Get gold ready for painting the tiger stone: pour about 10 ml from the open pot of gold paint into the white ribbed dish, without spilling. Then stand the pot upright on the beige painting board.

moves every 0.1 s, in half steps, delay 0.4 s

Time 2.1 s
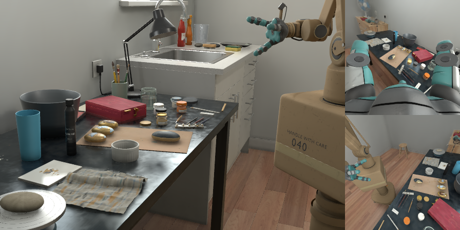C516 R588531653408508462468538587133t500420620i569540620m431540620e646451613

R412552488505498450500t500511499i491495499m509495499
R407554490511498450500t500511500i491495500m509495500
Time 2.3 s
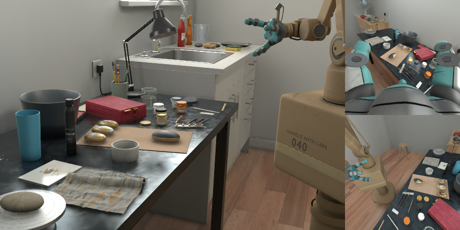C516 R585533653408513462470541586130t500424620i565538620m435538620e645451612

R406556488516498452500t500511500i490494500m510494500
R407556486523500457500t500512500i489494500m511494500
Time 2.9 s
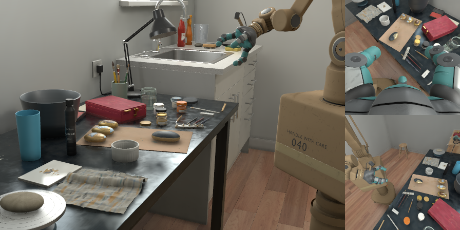C516 R557550650428559464491544589093t500444619i550529620m450529620e636450606

R409562487537500484500t500502500i497498500m503498500
R409564487537498489500i501501501m499501501
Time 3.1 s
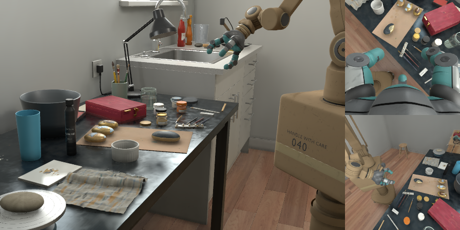C516 R547556648437571470496536593080t500450619i544525620m456525620e631450605

R412566488536498493500
R415568489536498498500
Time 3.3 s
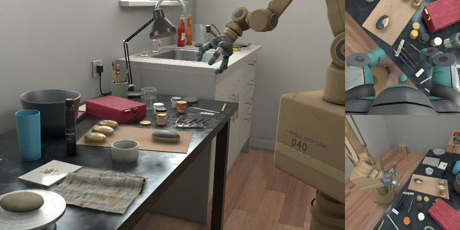C516 R538563647444580478498525597073t500453619i540523619m460523619e625452606

R416570488535498500500
R424572489529498503500
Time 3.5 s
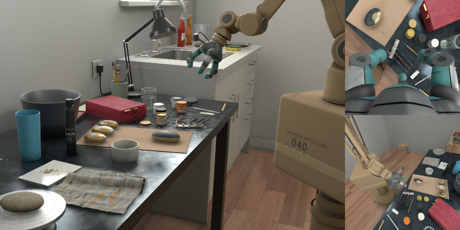C516 R528569646449585489498512599071t500454619i540523619m460523619e618455606

R434570489526498504500
R451562493519498505500
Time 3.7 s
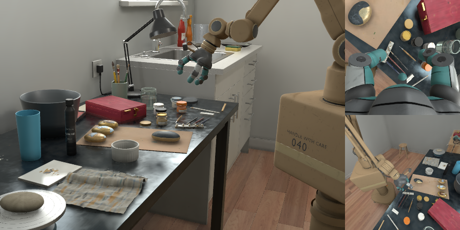C516 R519577645450587500498499600072t500453619i540523620m460523620e609459607

R467552494515498504500
R481540497510500502500
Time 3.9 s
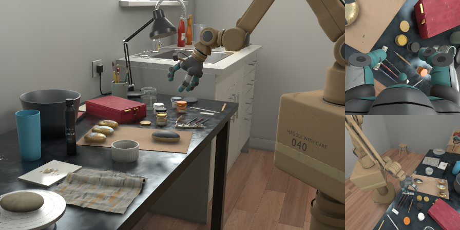C516 R510584644450586510497486599072t500453619i540523620m460523620e601464607

R492526497
R497514499503500501500
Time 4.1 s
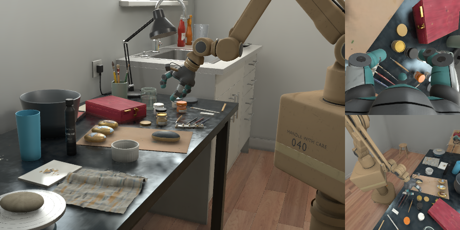C516 R503592643449584517496477597072t500453619i540523620m460523620e592471607

R500506500
R500502500500500500500
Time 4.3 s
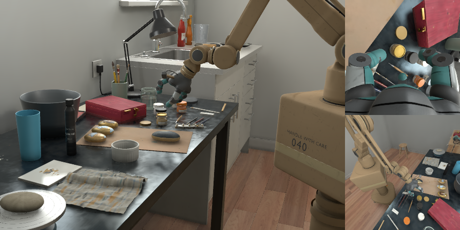C516 R500597642447582521496473596072t500453619i540523620m460523620e587476607

hold
hold
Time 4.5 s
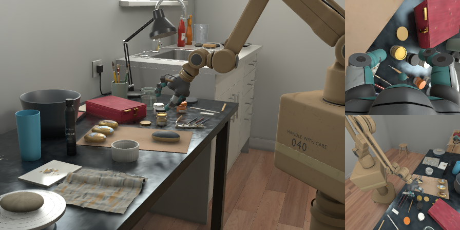C516 R499600642447582522496472596072t500453619i540523620m460523620e585479607

R496504506t500502501i498499500m502499500
R489512511t500504501i495497500m505497500
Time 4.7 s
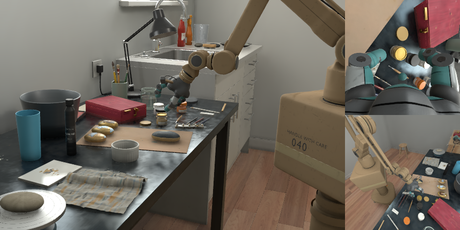C516 R499600642447582523496471596072t500453619i540523620m460523620e584479607

R482526519t500505500
R479538522t500506500i495497500m505497500
R482548519t500504499i496498499m504498499
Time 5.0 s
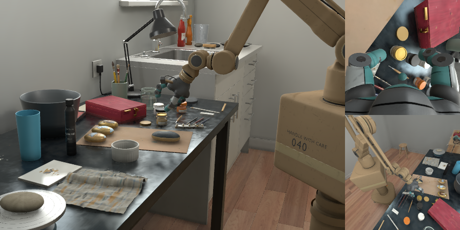C516 R499600642447582522496471596072t500453619i540523620m460523620e584479607

R489552511t500509497i489494496m511494496
R495546504t500501499i498499499m502499499
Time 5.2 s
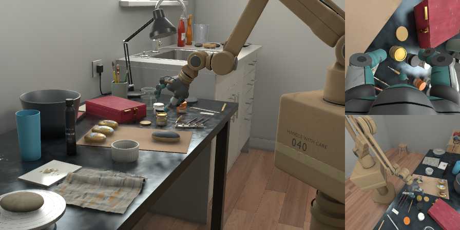C516 R498601643447582522496471596070t500455620i539522620m461522620e583481608

R498538501t500500501i501501500m499501500
R500526500
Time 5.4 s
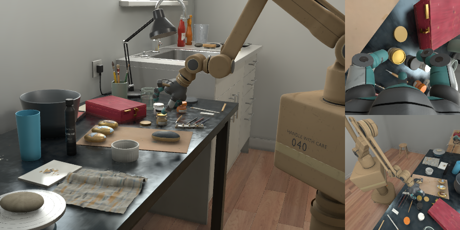C516 R496605646447582522496471596063t500458620i536521620m464521620e581485610

R500516500t500499501i503502501m497502501
R500506500
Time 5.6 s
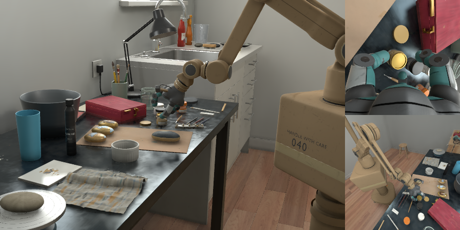C516 R494611647447582522496471596057t500461619i533519619m467519619e578490611

R500502500
hold
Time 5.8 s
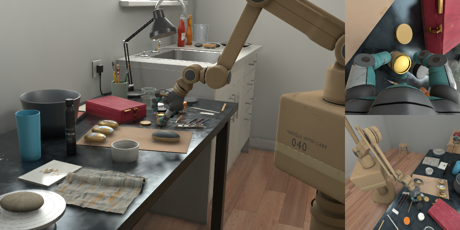C516 R494616647447582523496471596053t500462619i531518618m469518618e576494612

hold
Rt500502500i499500500m501500500
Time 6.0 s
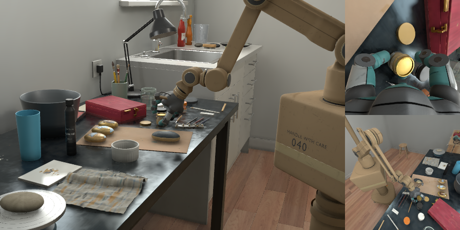C516 R494618647447582523496471596057t500461620i533519619m467519619e575495612

Rt500505500i496498500m504498500
hold
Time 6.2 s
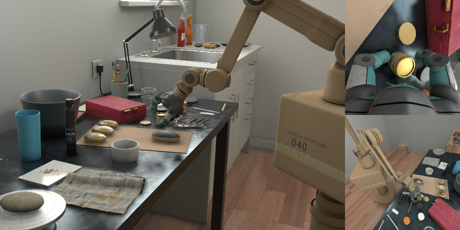C516 R494618647447582522496471596058t500461620i534520619m466520619e575496613

Rt500505500
Rt500505500i496498500m504498500
Rt500505500i496498500m504498500
R502500499t500505500
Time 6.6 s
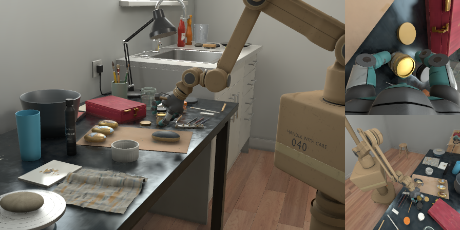C516 R494618647447582522496471596054t500464620i533519619m467519619e575496613

Rt500499500i501500500m504498500
Rt500503499i497498499m502499499
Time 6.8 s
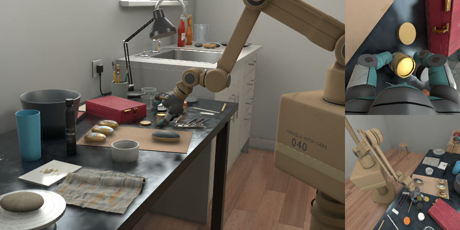C516 R494618647447582522496471596049t500466620i531518619m469518619e575496613

Rt500506497i493496497m506497497
Rt500510495i488493494m509495495
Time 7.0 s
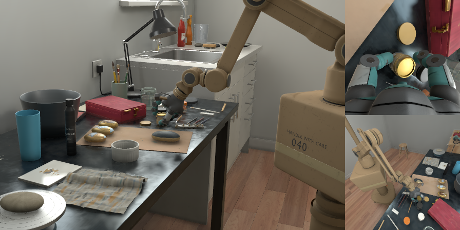C516 R494618647447582522496471596046t500468620i530517620m471517619e575496613

Rm509495495
R500498500i490494495m509495495
R500490500i492495496
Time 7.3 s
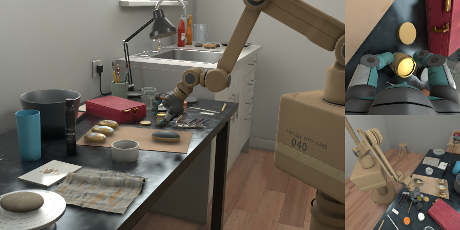C516 R494618647447582522496471596046t500468620i530518620m472516620e575496612

R500480500
R500464500
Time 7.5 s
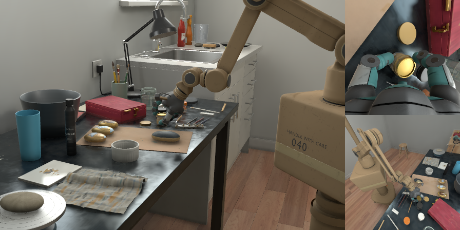C516 R494618647447582522496471596043t500469620i529517619m472516619e575496612

R500452500
R500452500
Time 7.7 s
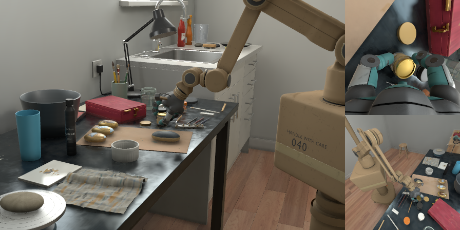C516 R494618647447582522496471596042t500470619i527516618m472516619e575496612

R502460499
R500472500
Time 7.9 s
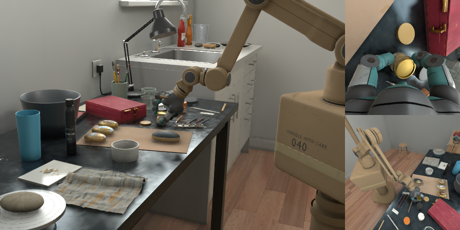C516 R494616647447582522496471596042t500470619i527516618m472516619e576494612

R500482500
R500490500
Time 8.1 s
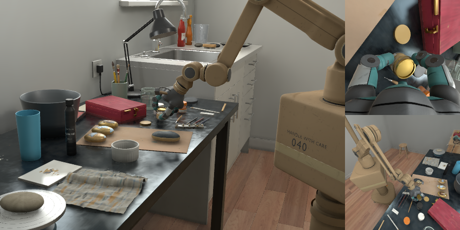C516 R494611647447582522496471596042t500470619i527516618m472516619e578490611

hold
hold
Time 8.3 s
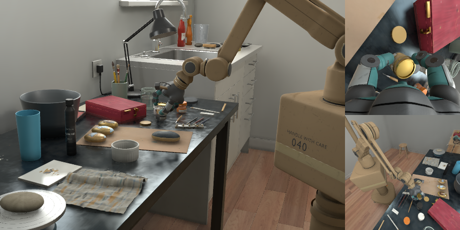C516 R494607647447582522496471596042t500470619i527516618m472516619e580487610

hold
R499494494
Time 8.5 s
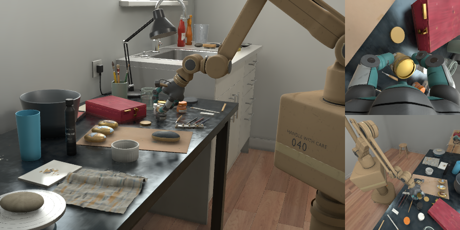C516 R494605647447582522496471596042t500470619i527516618m472516619e581485610

R496486485
R492478471499500498500i493496497m509494495
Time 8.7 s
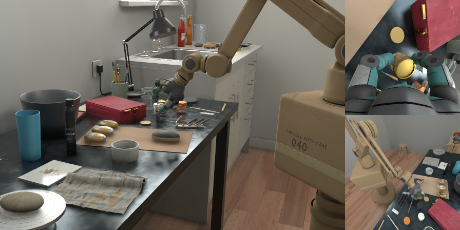C516 R494604647447582522496471596042t500470619i527516618m472516619e581485610

R488474457499498498500
R482472438499496498500
R478470423
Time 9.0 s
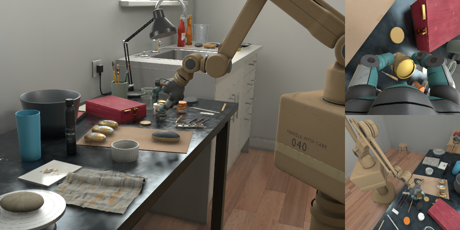C516 R494604647447582522496471596042t500470619i527516618m472516619e581485610

R475474411499498498500
R474480404497496497500
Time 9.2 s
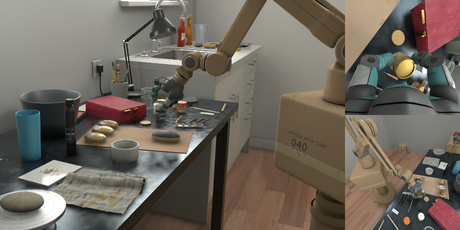C516 R493602644448582522496472596042t500470619i527516618m472516619e582483608

R472484403492496497500m509493495
R472486403488498498500
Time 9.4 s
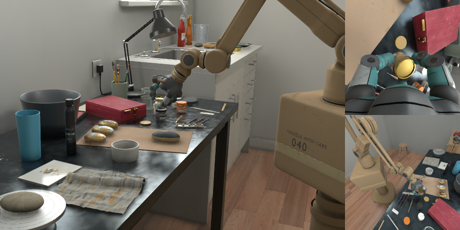C516 R491599638448583521495472596042t500470619i527516618m472516619e582481604

R473490403485498500500m509493494
R473494401482496499500m509493494
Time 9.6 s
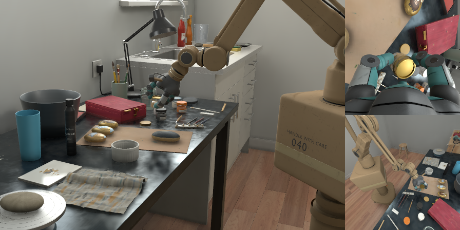C516 R489596628448583521494472596042t500470619i527516618m472516619e582478599

R472498403481496497500m509493495
R472500403481496497500m509493495
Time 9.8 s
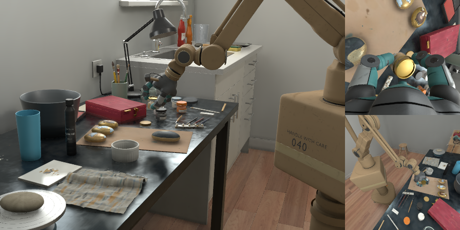C516 R485594618449584518492475596042t500470619i527516618m472516619e582478594

R471502402480498500500m509493495
R472504403478498499500m509493495
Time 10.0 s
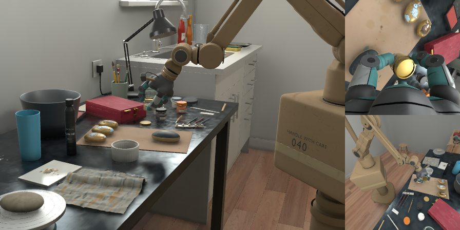C516 R482593607449585513492480598042t500470619i527516618m472516619e581477590

R472508405476496499500i493496498m509493495
R472510405474496500500m509493495
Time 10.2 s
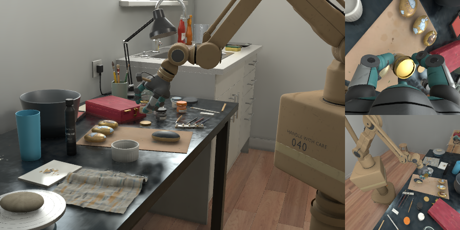C516 R479593597450586507490486599042t500470619i527516618m473516619e580478586

R475514411473496498500i491495496m509495495
R478516418473496498500
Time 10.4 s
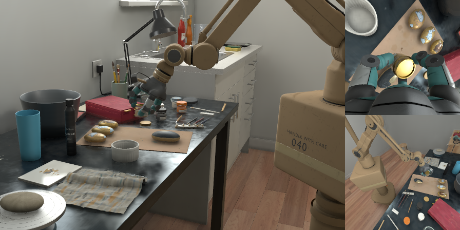C516 R476593586451587500489493599042t500470619i527516618m472516619e579479583

R481518434474496500500
R484518448476496499500
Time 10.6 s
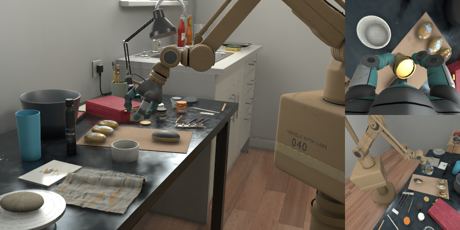C516 R473594575451587492488502599042t500470619i527516618m472516619e577481580

R489516463480498500500
R493512475485498500500
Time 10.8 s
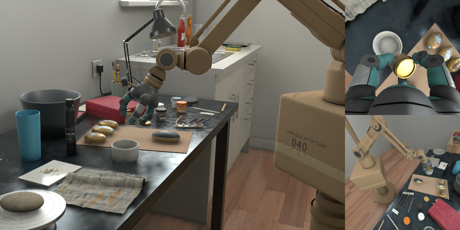C516 R470596565452586483487512598042t500470619i528516619m472516619e575484577

R496508485489498500500
R497506493492500501500
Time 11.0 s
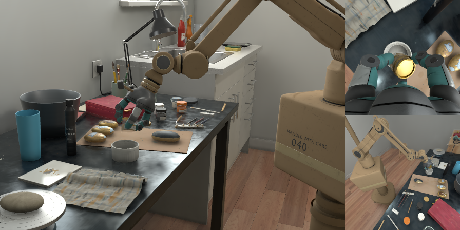C516 R468598558452584475486521597042t500470619i527516618m472516619e573488576

R499502498496500500500
hold
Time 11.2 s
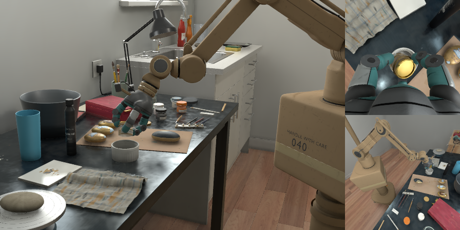C516 R466600553453582468485528595042t500470619i527516618m472516619e571491575

hold
hold
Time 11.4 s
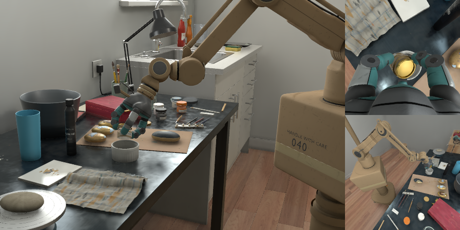C516 R466601551453581465484532593042t500470619i527516618m472516619e570492575

hold
hold
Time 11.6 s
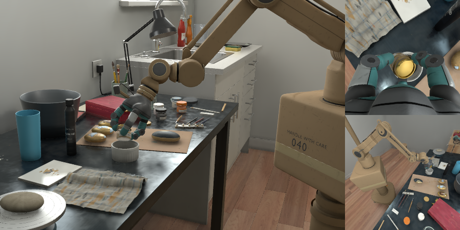C516 R466601551453580463485534593042t500470619i527516618m472516619e570493576

hold
hold
